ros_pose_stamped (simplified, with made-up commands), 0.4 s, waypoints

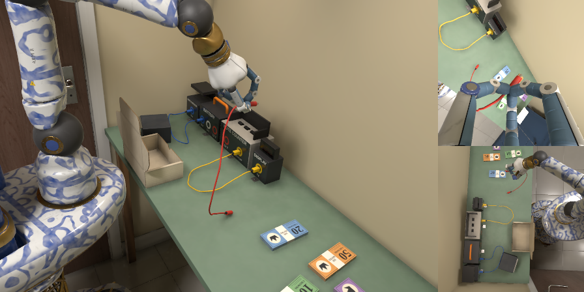R 358 -337 394, 52 -25 -82, 0 -96 29, 0, tips 0 -9 133, 5 3 130, -7 6 134. Base. Camera -314 -730 745, 70 49 -52, 60 -80 6
pose: {position: {x: 0.3576, y: -0.3374, z: 0.3936}, orientation: {x: 0.952, y: 0.040, z: 0.269, w: 0.140}}
gripper: {position: 0.0004}
thumb: {thumb_x: 0.0000, thumb_y: -0.0095, thumb_z: 0.1333}
index: {index_x: 0.0049, index_y: 0.0026, index_z: 0.1303}
middle: {middle_x: -0.0074, middle_y: 0.0062, middle_z: 0.1340}
base: {forward: 0.0000, left: 0.0000, turn_left: 0.000}

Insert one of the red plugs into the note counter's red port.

pose: {position: {x: 0.4246, y: -0.2595, z: 0.3468}, orientation: {x: 0.933, y: 0.050, z: 0.297, w: 0.198}}
gripper: {position: 0.0000}
thumb: {thumb_x: 0.0000, thumb_y: 0.0030, thumb_z: 0.1238}
index: {index_x: -0.0071, index_y: -0.0039, index_z: 0.1203}
middle: {middle_x: 0.0091, middle_y: -0.0053, middle_z: 0.1190}
